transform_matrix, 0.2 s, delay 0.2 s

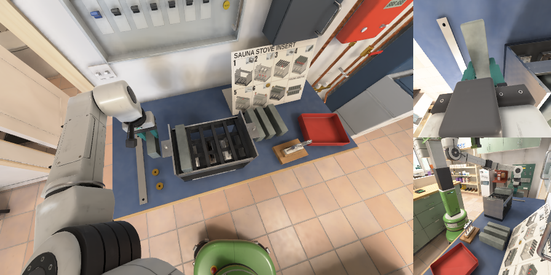R 731 429 146, 0 0 -100, 29 -96 0, 34. Camera 502 197 650, 41 1 -91, 3 -100 0
matrix: 0.957 0.289 -0.002 0.731 0.289 -0.957 0.000 0.429 -0.002 -0.001 -1.000 0.146; gripper: 0.034

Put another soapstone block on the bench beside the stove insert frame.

matrix: 0.958 0.288 -0.002 0.731 0.288 -0.958 0.003 0.429 -0.001 -0.004 -1.000 0.068; gripper: 0.022
